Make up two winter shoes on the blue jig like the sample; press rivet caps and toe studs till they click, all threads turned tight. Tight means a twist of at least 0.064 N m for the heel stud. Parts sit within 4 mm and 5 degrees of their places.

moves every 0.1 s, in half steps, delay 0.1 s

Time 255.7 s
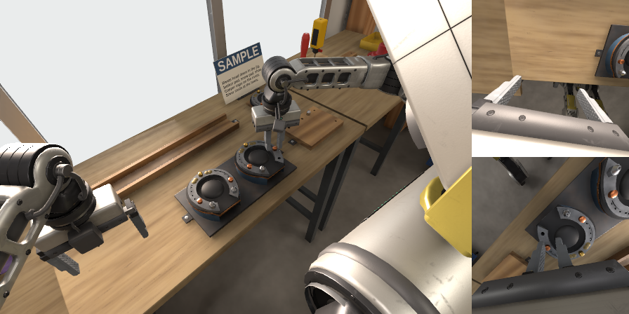C546 R521622379500600500404500472022e592576387 L439606298500600500584500554110e437564227

R553500582501396498500
R553500582501396498500
R553500582500396500500
R553500582500398500500
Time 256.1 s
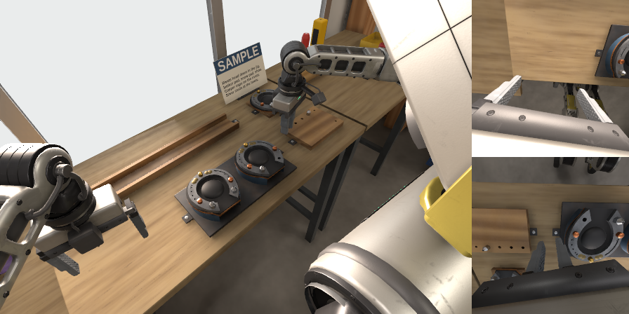C546 R533622397500600500451500413022e603575387 L439606298500600500584500554110e437564227

R551500580502398501500
R549500579502400501500
R549502579500402500500
R550502577500402500500
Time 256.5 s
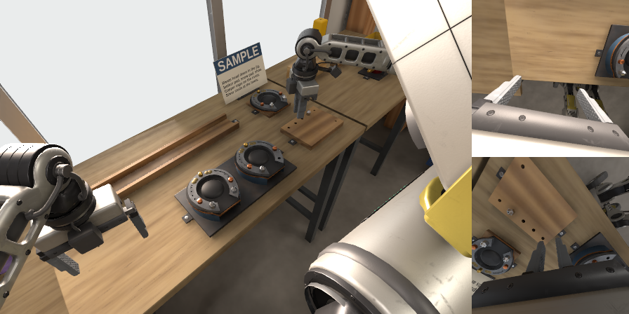C546 R544622415500600500525500403022e610573387 L439606298500600500584500554110e437564227

R548508577500402500500
R547518574502406499500
R534530554502430499500
R519534528500460500500
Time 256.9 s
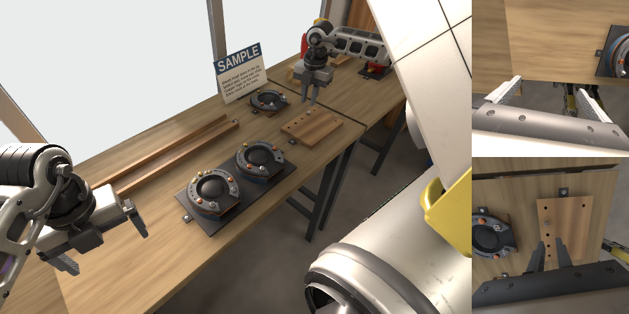C546 R555624432500600500583500444022e611573387 L439606298500600500584500554110e437564227

R507524512500482500500
R501510502
hold
hold
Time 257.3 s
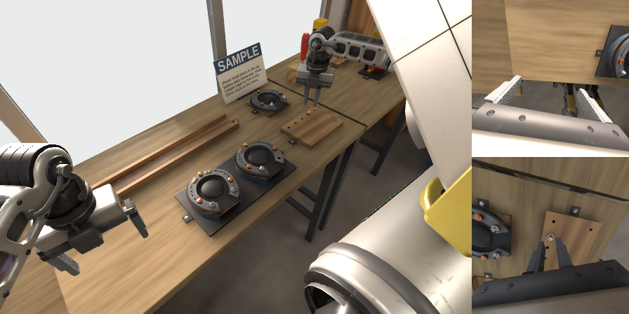C546 R557629436500600500592500460022e610575387 L439606298500600500584500554110e437564227

R500510500500494500500
R500520500500490500500
R500532500500490500500
R500538500500494500500
